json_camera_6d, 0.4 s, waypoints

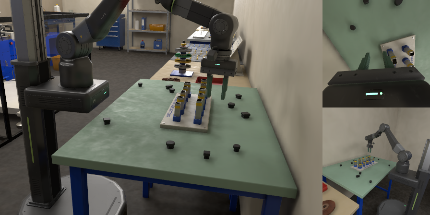R 185 -44 980, -4 94 34, -92 -17 36, 38. Base. Camera 431, 3 -94 -33
{"arm": {"position": [0.185, -0.044, 0.980], "rotation": [-0.393, 0.298, -0.870, -0.919, -0.165, 0.358], "gripper": 0.038}, "base": [0.000, 0.000, 0.000]}

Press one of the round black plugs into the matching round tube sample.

{"arm": {"position": [0.223, 0.012, 0.921], "rotation": [-0.535, 0.262, -0.803, -0.844, -0.206, 0.495], "gripper": 0.038}, "base": [0.000, 0.000, 0.000]}
